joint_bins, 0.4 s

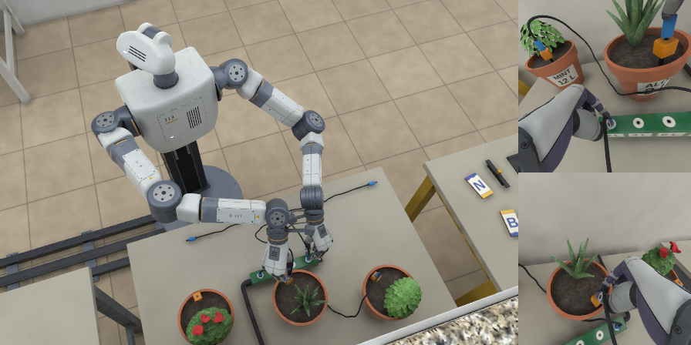R joints 95 -4 -98 54 57 -84 120, 726 39 224, 27 21 -94, 61 -79 0, 0, tips 16 39 123, 16 55 124, 6 44 68, -10 40 60, -21 40 55. L joints 49 35 -48 86 42 -61 52, 676 167 87, 4 -35 -94, -99 -13 0, 0, tips 16 -39 123, 16 -55 125, 6 -44 69, -10 -40 61, -21 -39 55. Torso joints 673. Base. Camera 1007 -219 1540, -42 24 -87, 52 85 -1

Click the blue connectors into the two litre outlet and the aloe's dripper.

121 129 140 129 115 123 125 1 128 126 130 128 129 130 128 128 124 128 129 126 127 128 126 129 126 128 123 128 130 126 1 126 140 136 125 116 138 128 128 125 128 128 126 128 128 126 128 128 128 128
